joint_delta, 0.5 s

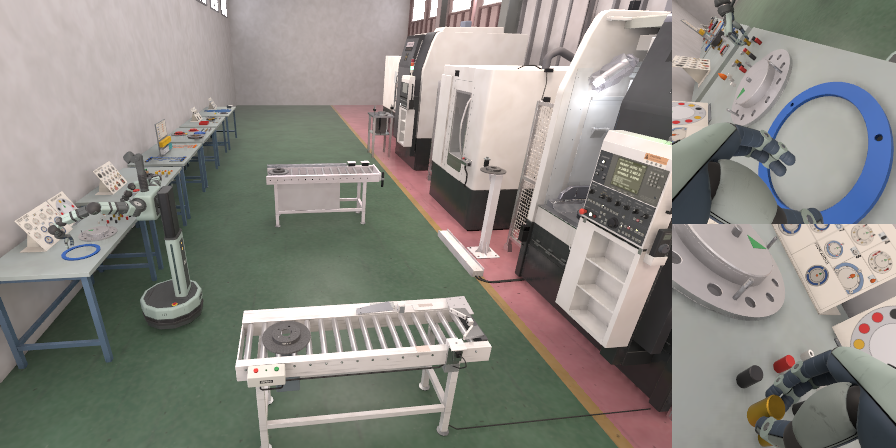R joints 142 86 31 126 46 9 -80, 421 -310 921, 0 1 -100, 91 42 0, 13, tips 12 26 104, 20 52 106, 5 51 105, -8 34 51. L joints 123 46 19 61 26 -75 -138, 502 405 969, -1 -1 -100, 0 100 -1, 41, tips 13 -12 104, 20 -66 105, 5 -67 105, -8 -34 56. Torso joints 738. Base. Camera -1120 3157 2307, -12 -91 -41, -99 12 1

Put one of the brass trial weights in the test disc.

R369211613424401473685487t503519493i498488496m499492497r500501497 L502500499502501501500501t500500500i500500500m500500500r500500500 B500500500
